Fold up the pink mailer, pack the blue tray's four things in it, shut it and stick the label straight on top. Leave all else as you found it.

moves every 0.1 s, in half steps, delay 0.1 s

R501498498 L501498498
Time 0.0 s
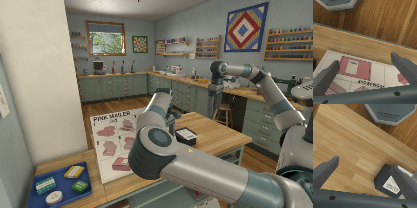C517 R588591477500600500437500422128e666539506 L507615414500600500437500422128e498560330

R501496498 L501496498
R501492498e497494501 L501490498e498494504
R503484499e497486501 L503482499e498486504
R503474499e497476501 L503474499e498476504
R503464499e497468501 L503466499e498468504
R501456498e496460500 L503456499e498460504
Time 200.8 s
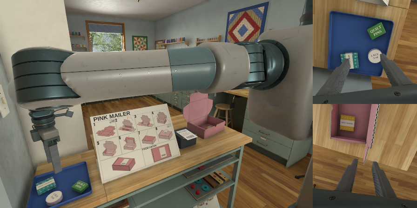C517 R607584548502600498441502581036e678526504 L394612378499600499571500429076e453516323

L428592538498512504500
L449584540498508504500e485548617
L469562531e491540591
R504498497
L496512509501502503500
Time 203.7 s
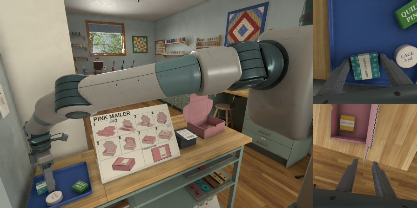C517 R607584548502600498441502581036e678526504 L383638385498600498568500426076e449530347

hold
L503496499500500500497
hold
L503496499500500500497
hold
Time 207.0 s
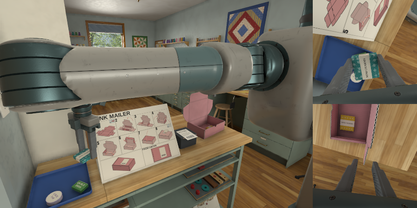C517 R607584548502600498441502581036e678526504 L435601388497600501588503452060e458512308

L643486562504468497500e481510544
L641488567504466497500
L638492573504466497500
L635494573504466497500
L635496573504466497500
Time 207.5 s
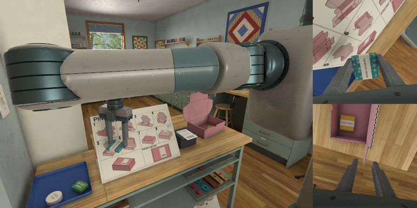C517 R607584548502600498441502581036e678526504 L463599402497600502596503474060e454514319

L633496574505464498500
L633496574504464500500e473518636
L632496576504464500500
L634494577503464499500
L632496576504464497500
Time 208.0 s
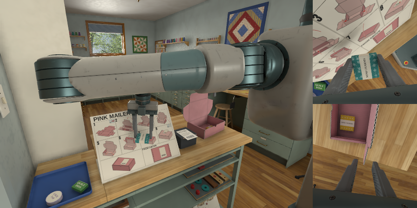C517 R607584548502600498441502581036e678526504 L489598418497600504600504498060e448518346

L634496577505464498500
L632498576505464498500e523528681
L631498578504466500500e533526686
L630498580503466499500e548526687
L628500583503468499500e562528682
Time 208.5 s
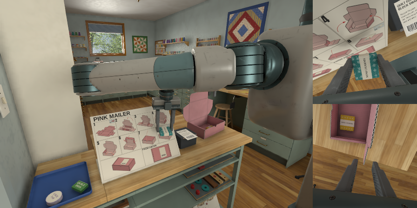C517 R607584548502600498441502581036e678526504 L514598434496600506597503523060e452524382

L627504587504470500500e570530670
L623508590504472500500e581532661
L619510592505474498500e590530647
L615512597503476499500e594530635
L611516600503478499500e599526625
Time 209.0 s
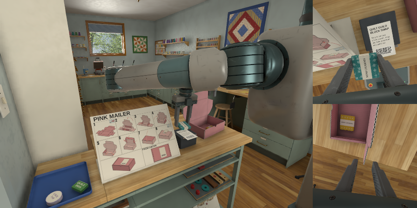C517 R607584548502600498441502581036e678526504 L539600453495600507591502542060e468529415

L608518602503480499500e601526612
L605520603504482500500e605522603
L602520606504482500500
L602524606504484500500
L600530605503486499500
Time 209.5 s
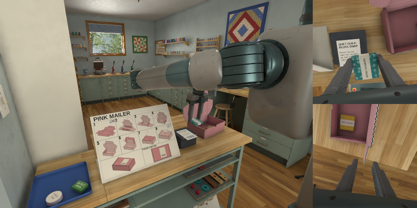C517 R608584548502600498441502581036e678526504 L560604474493600507584502554060e489534436

L598538604503490499500
L595546602
L584546593
L569542577
L547530554
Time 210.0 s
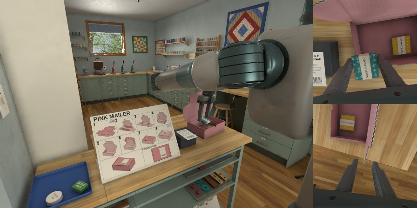C517 R608584549501600498441502581036e679526504 L579612495493600507581502559060e512539449

L525518530
hold
hold
L498498499503500499500
hold
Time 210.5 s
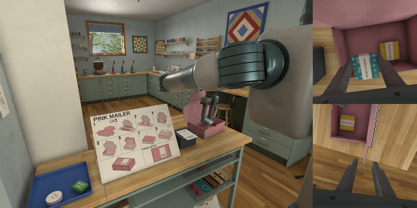C517 R608584548501600498441502581036e678526504 L584615501493599508581501559060e516541450

L496500498
L496514498
L495532497
L495556497
L495576497
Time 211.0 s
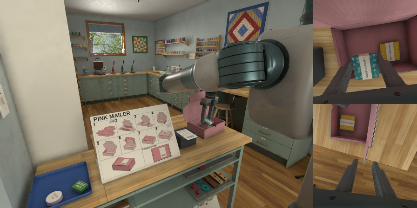C517 R608584549501600498441502581036e679526504 L584619501493599508581500559060e516543450

L496584498503500499500
L497584496
L499568497
L499550497
L499530497
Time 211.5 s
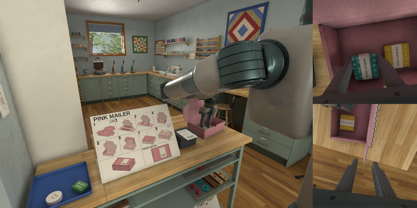C517 R608584549501600498441502581036e679526504 L583634501494599509581500559060e518552447

hold
hold
hold
L499500497500500500516
hold
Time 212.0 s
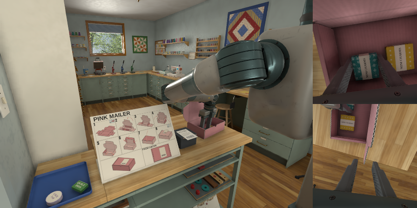C517 R608584548501600498441502581036e678526504 L583637501494599509581500559062e519553447

hold
hold
L499490497
L499476497e498482508
L499454497
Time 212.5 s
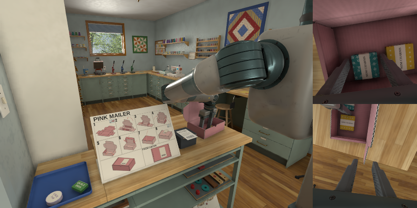C517 R608584548501600498441502581036e678526504 L583636501494599509581500559076e519552447

L499430497
L499410497
L499398497
L484400479
L458408450
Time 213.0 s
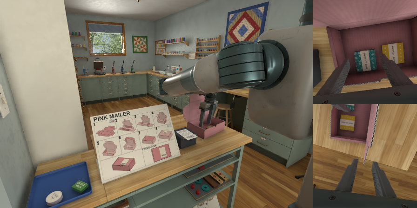C517 R608584549501600498441502581036e678526504 L583620500494599509581499559076e515543449

L431420423
L414430407
L408440397498498499500
L404452392498496499500
L402462391
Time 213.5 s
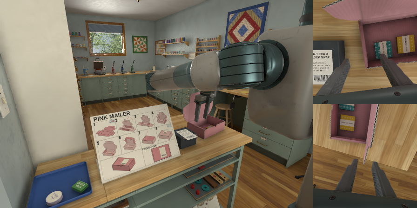C517 R608584548501600498441502581036e678526504 L567606483494599510580499559076e495536440

L401468389497494501500e394476421
L399474388497494501500
L397478387497494501500
L395480388497494501500
L393482391497492501500
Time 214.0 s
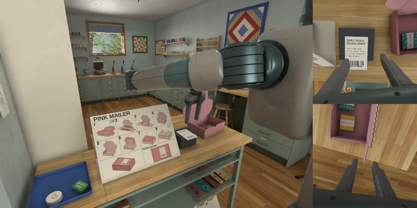C517 R608584548501600498441502581036e679526504 L547601461494599509578499562076e474532422

L391484395497492501500
L388488398499492502500e413478364
L386490401500492500500e420472351
L384492405500490500500
L380494409498490499500
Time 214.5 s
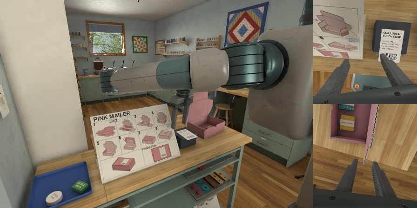C517 R607584548501600498441502581036e678526504 L525598441493599509574499567076e456528393

L378496413497490501500
L376498417499488502500
L375500418499488502500
L374500420499488502500
L374500420500488500500
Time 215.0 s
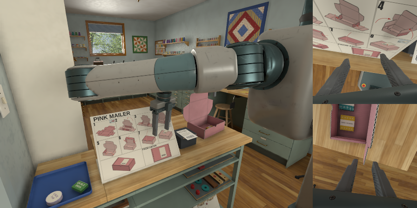C517 R607584548502600498441502581036e678526504 L500598424493599508569499572076e448522356

L374500420500488500500
L373500419499488502500
L374500420499488502500
L374500420499488502500
L373500422501488503500
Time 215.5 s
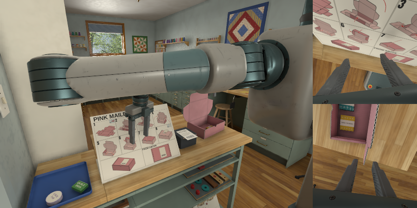C517 R607584548502600498441502581036e678526504 L474599408493599507563499578076e452515325

L374500420501488503500e533472398
L374502420500488500500e532480413
L373504422500488500500e532484426
L373508424500488500500e527488440
L374514425499490502500
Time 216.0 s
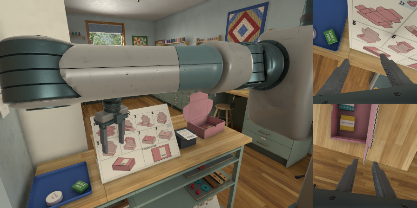C517 R607584548502600498441502581036e678526504 L448600393493600506556499583076e459510306

L373518428501490503500
L373522428501490503500
L372526430499488502500
L371530432499488502500
L374536434499490502500
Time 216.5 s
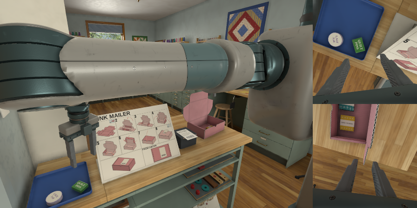C517 R607584548502600498441502581036e678526504 L422605378492600506550499587076e462509302

L377544437501490503500e488514521
L392562442501492503500
L417588452501492503500
L445600466498494504500
L469596476
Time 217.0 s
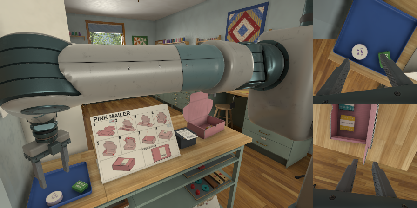C517 R607584548502600498441502581036e678526504 L402619367492600506545499590076e458512308

L486572488
hold
L500516496
hold
hold
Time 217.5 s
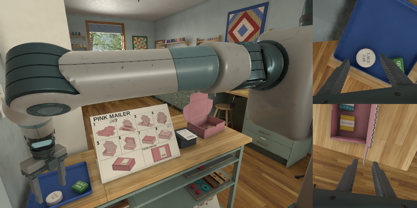C517 R607584548502600498441502581036e678526504 L400629366491599505544500590076e456514312

hold
hold
hold
L502500501500506500497
L504506502500514500500
L504516502500524500497
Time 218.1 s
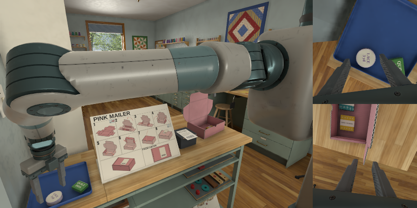C517 R607584548502600498441502581036e678526504 L400629366491599505546500589073e456514313

L505528503500530500500
L504540502500524500497
L502544501
L502534501500506500497
hold
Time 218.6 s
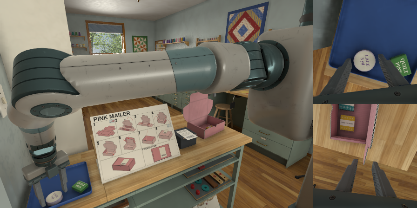C517 R607584548502600498441502581036e678526504 L400637367492599506558500581064e455516317

hold
hold
hold
L503498499502500501497
hold
L503498499500500500497
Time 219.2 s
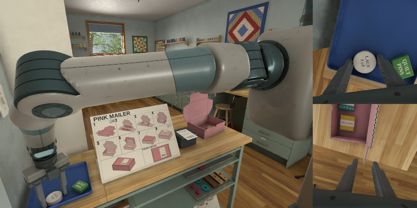C517 R607584548502600498441502581036e678526504 L400638367492599506559500581061e454517317

hold
L503496499500500500497
hold
L503496499500500500497
hold
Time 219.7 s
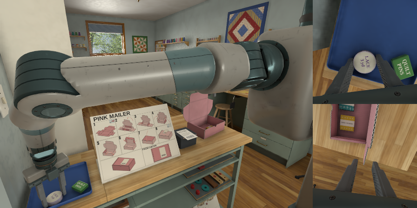C517 R607584548502600498441502581036e678526504 L400638367492599506559500581053e454517317

L503498499500500500497
hold
L503496499500500500497
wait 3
L503484499
L503462499
L503432499
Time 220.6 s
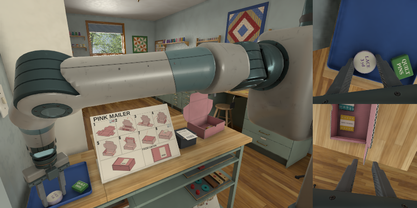C517 R607584548502600498441502581036e678526504 L400636367492599506559500581053e455516316

L504402500
L513380506
L526368515500502500500e524478443
L551380527500504500500
L582404542500506500500
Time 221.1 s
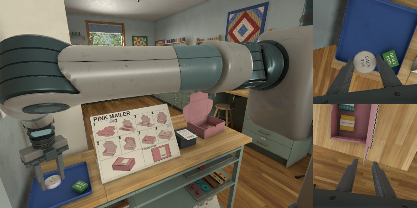C517 R607584548502600498441502581036e678526504 L403614369492599506559500581053e459511306

L608430553500506500500
L622446560500506500500
L629456564500506500500e504496493
L633462565501506498500e498502504
L635466566501508498500e493508510
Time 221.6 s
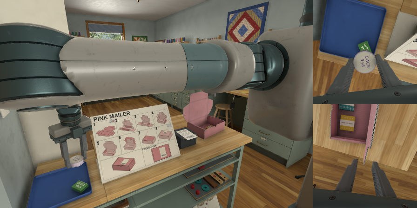C517 R607584548502600498441502581036e678526504 L426603381491599507562500578053e462509301

L635472566501508498500
L635476569501508498500
L634480573501508498500
L634484573
L633490574500508500500
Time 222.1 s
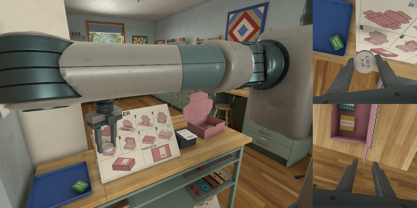C517 R607584548502600498441502581036e678526504 L452598396492599507566500575053e458511308

L632492576500508500500
L632494576500508500500
L632494576501508498500
L632496576501508498500
L632496576501508498500e475534650
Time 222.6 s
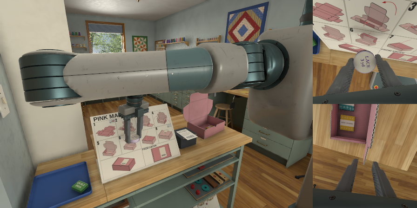C517 R607584548502600498441502581036e678526504 L478598412492599508570500571053e451516329

L632496576501508498500e482530663
L632494576500508500500
L632494576500508500500
L632494576500508500500
L631496578e527532685
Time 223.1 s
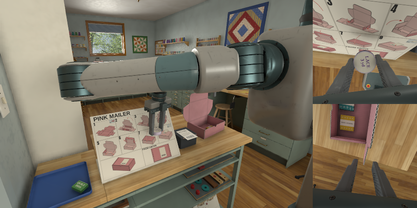C517 R607584548502600498441502581036e678526504 L504597428493599508574500567053e449523363

L629498577501506498500e543524684
L627500581501506498500
L626502584500508500500
L621504589500508500500
L619506592
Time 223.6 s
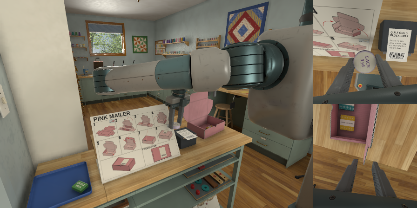C517 R607584548502600498441502581036e678526504 L529598445493599508577500564053e459528400

L616510595501506498500e591518641
L612514598
L608516602503504499500
L606518606503504499500
L603518607502504501500
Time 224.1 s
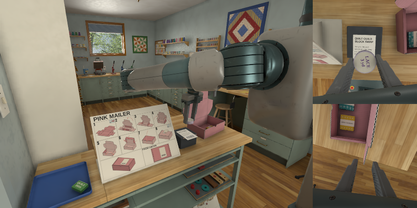C517 R608584548502600498441502581036e678526504 L551601466494599508579500561053e478532426

L603520607503504499500
L604520605503504499500
L606522601e614514576
L607524600e618510572
L606528597
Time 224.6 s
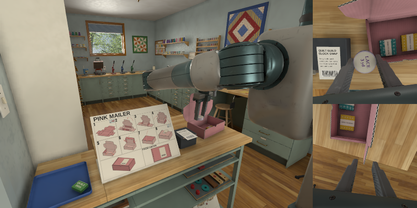C517 R608584549501600498441502581036e679526504 L572605488494599508580500560053e501535444

L607530595
L610530594
L611530592
L599526584
L584522570
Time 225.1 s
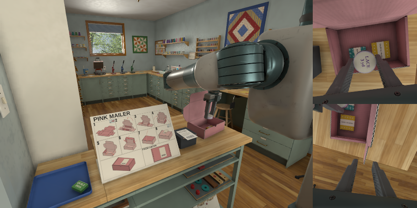C517 R608584549501600498441502581036e679526504 L594612507494599508580500560053e527538455

L556514550
L531508527
hold
hold
hold
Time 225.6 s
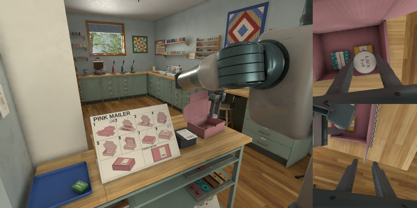C517 R608584548501600498441502581036e678526504 L601614514494599509580500559053e537538457

hold
hold
hold
L496498498
L495500497
hold
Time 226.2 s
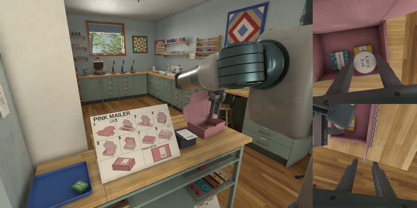C517 R608584549501600498441502581036e678526504 L601614514494599509580499559053e537538457

L496498496
hold
hold
hold
L499522493499502502500
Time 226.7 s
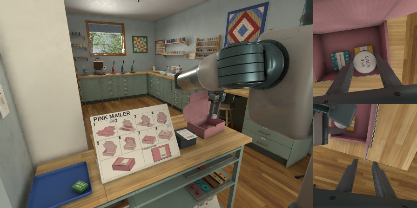C517 R608584548501600498441502581036e678526504 L601614514494599509580499559053e537538457

L499548488497502501500
L500578487
L500592491
L501588494
L499570497
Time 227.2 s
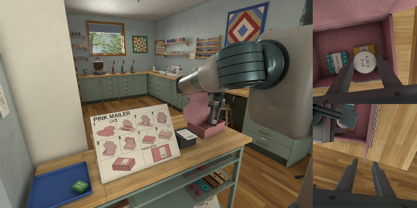C517 R608584549501600498441502581036e678526504 L601628512494600507581501559053e539546455

L499542497
hold
hold
hold
hold
